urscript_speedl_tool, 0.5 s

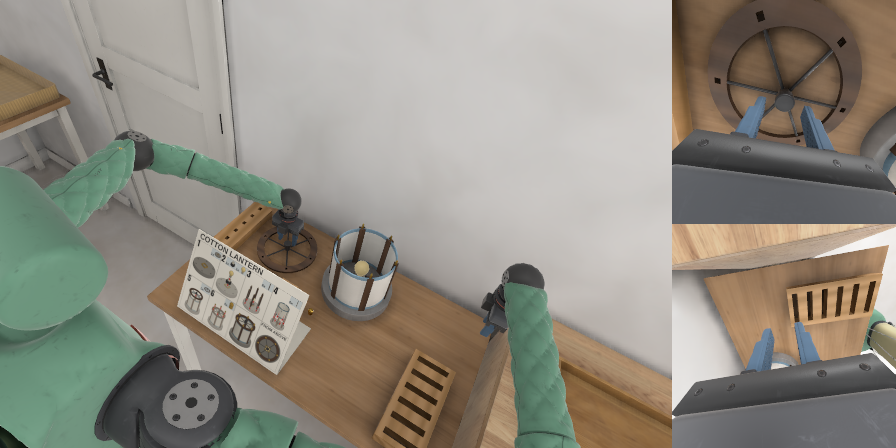R 512 901 511, 0 100 0, -45 0 -89, 30. L -55 1163 985, 0 100 0, 89 0 -45, 50. Base. Camera 1981, 8 73 68, 99 -11 0

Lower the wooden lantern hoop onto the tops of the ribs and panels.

speedl(in_tool([0.000, -0.001, 0.001, 0.00, 0.00, 0.00]), a=5) # right
rq_move(185) # right
speedl(in_tool([0.001, -0.001, 0.054, 0.00, 0.00, 0.00]), a=5) # left
rq_move(139) # left
set_base([0.000, 0.000, 0.000])
